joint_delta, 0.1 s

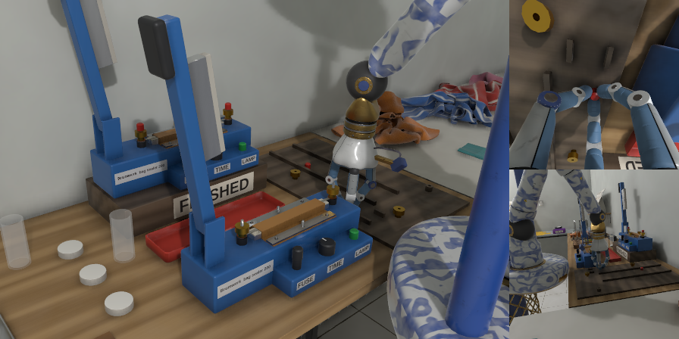R joints 5 30 44 129 -35 33 -40, 347 198 25, -2 3 -100, -27 96 4, 9, tips 0 -12 146, 12 6 145, -11 6 146. Torso joints 469. Base. Camera -540 471 528, 90 -8 -43, -8 -100 3

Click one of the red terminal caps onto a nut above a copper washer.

R543462554493553542458491t500507497i491495495m510495495 B500500500
